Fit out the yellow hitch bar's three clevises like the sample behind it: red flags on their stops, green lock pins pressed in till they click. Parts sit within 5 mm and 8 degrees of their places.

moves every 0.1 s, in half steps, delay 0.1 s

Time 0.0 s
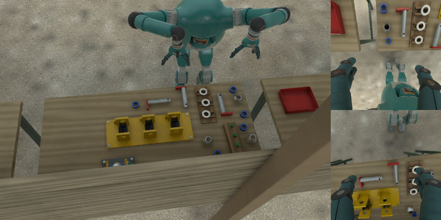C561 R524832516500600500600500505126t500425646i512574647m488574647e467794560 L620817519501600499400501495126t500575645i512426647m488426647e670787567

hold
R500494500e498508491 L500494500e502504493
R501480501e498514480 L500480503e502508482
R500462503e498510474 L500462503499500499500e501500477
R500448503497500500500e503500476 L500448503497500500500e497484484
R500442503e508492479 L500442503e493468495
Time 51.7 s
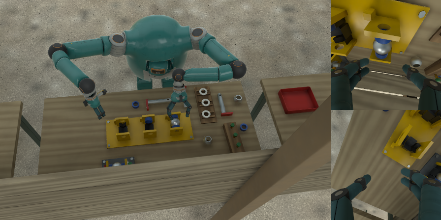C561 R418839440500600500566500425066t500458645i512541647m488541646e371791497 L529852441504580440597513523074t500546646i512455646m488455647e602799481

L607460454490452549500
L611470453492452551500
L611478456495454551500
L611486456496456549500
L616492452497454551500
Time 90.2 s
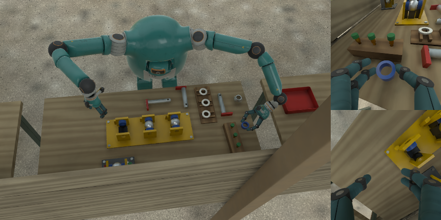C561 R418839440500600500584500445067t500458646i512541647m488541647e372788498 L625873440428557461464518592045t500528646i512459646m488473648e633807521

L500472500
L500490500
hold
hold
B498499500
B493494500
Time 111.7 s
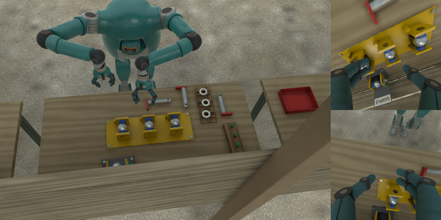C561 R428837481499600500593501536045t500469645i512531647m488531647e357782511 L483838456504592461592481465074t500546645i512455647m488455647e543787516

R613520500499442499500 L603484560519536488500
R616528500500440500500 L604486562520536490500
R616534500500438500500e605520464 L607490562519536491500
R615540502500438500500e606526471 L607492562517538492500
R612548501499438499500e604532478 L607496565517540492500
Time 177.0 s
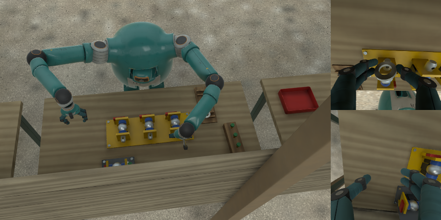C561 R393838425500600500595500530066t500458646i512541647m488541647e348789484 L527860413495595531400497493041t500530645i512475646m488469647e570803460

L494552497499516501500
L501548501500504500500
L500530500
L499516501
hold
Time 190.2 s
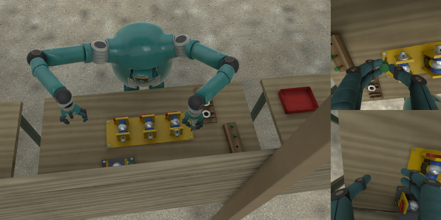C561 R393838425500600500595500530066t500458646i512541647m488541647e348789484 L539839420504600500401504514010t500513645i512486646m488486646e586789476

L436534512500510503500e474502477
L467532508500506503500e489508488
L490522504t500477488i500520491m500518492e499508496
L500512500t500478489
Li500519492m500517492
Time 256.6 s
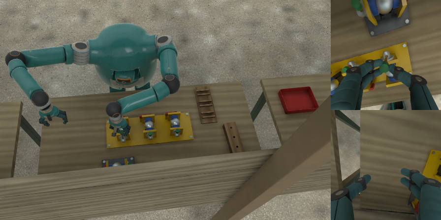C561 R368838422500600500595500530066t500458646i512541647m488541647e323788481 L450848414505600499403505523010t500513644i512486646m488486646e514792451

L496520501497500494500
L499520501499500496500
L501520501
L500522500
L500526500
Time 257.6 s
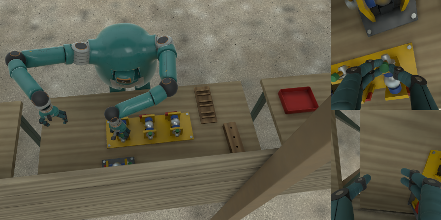C561 R368838422500600500595500530066t500458646i512541647m488541647e323788481 L449861414509600498403509523010t500513644i512486646m488486646e511797450

L500510500
hold
hold
L500510500
L500514500
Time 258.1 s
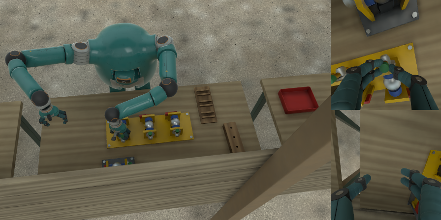C561 R368838422500600500595500530066t500458646i512541647m488541647e323788481 L449862414509600498403509523010t500513644i512486646m488486646e511798450

L500522500
L501528501
L500530500t500471482i500524488m500524488
L501532499
L501530499
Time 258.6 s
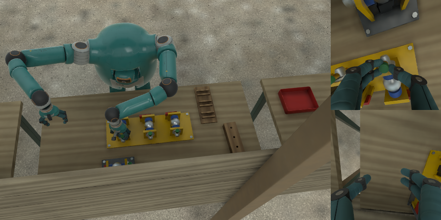C561 R368838423500600500595500530066t500458646i512541647m488541647e323788481 L449863414509600497403509523009t500512643i512486645m488486645e511798450

L503526500
L503516500
L503506500
L501498499
L501492499
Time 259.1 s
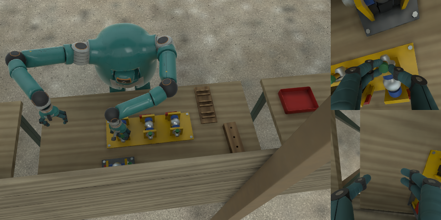C561 R368838422500600500595500530066t500458646i512541647m488541647e323788481 L449863414509600498403509523009t500512643i512485645m488485645e511798450

L501490499
L501490499
hold
hold
hold
L499496499t500485493i500513495m500513495
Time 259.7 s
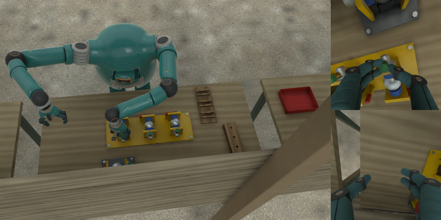C561 R368838422500600500595500530066t500458646i512541647m488541647e323788481 L450862415509600498403509523010t500512644i512485646m488486646e511798450

L499498499t500499500i500501500m500501500
Lt500501500i500499500m500499500
Lt500502500i500497500m500497500
Lt500503499i500497499m500497499
Lt500506500i500494500m500495500
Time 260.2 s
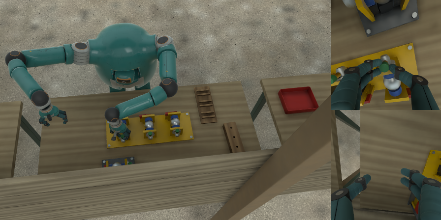C561 R368838422500600500595500530066t500458646i512541647m488541647e323788481 L449862414509600498403509523016t500516645i512483646m488483646e511798450

Lt500507500i500495500m500494500
L501502501t500506501m500496501
L501500501t500506501i500496500m500496500
L500488500t500513501i500488500m500489500
L500472500t500520501i500482501m500482500
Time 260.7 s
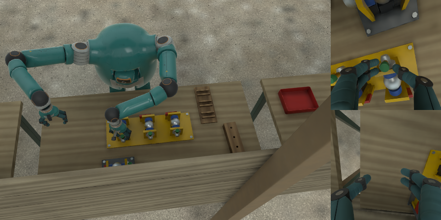C561 R368838422500600500595500530066t500458646i512541647m488541647e323788481 L450861414509600498403509523030t500524645i512476646m488476647e511798450

L501444501t500518500
L504422507t500510500
L514418528t500503500
L527430554
L540442577
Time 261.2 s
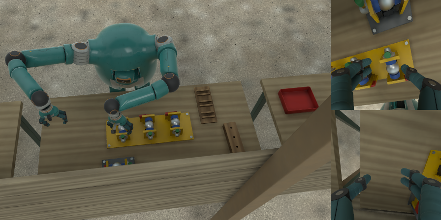C561 R368838422500600500595500530066t500458646i512541647m488541647e323788481 L451845418509600497403509523066t500543646i512460647m488460647e513790452

L548454592
L550462597e572462532
L546466593
L536472573
L524484548
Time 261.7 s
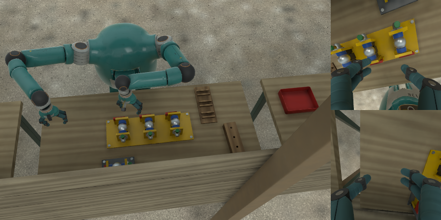C561 R368838422500600500595500530066t500458646i512541647m488541647e323788481 L464833442509600497403509523066t500543646i512460647m488459647e531780459

L510492523
hold
L500500500
hold
hold
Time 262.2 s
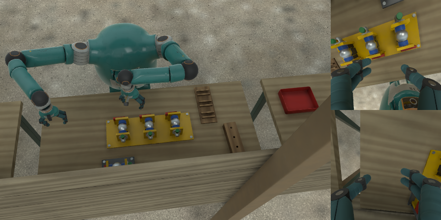C561 R368838422500600500595500530066t500458646i512541647m488541647e323788481 L466832446509600497403509523066t500543646i512460647m488459647e535778462

L500500500
hold
hold
hold
hold
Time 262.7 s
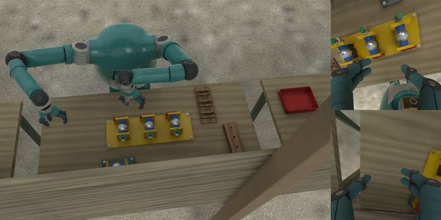C561 R368838422500600500595500530066t500458646i512541647m488541647e323788481 L466832447509600498403509523066t500543646i512460647m488459647e535778462

done
